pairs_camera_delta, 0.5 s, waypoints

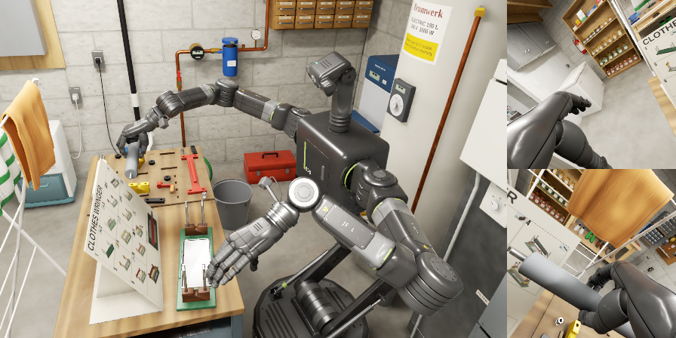R -420 -52 1273, -23 85 48, -95 -8 -30, 34, tips 15 22 125, 23 70 126, 6 70 125, -10 43 56, -22 41 51. L -44 218 788, -31 89 34, 77 3 64, 96, tips 15 12 123, 21 -106 124, 4 -106 125, -13 -107 122, -28 -104 102. Base. Camera 881, 3 -84 -54

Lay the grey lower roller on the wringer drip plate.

R: position x=+128 y=+100 z=-118 rotation rx=+1.1 ry=+5.0 rz=-3.7 grip=-15 thumb thumb_x=+3 thumb_y=+29 thumb_z=-9 index index_x=-2 index_y=-15 index_z=-4 middle middle_x=+0 middle_y=-13 middle_z=-5 ring ring_x=+0 ring_y=-1 ring_z=+0 little little_x=+1 little_y=-1 little_z=+1 | L: position x=+1 y=+1 z=+0 | base forward=+0 left=+0 turn_left=+0.0
